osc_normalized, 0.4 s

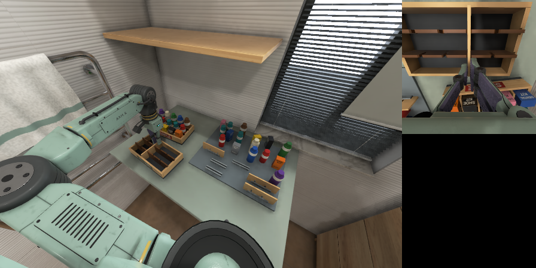R 618 347 64, 0 0 -100, 36 93 0, 4. Base. Camera 235 22 545, 70 19 -69, 26 -96 0

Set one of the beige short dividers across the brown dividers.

[0.000, 0.000, 0.000, 0.000, 0.000, 0.000, 0.69, 0.000, 0.000, 0.000]
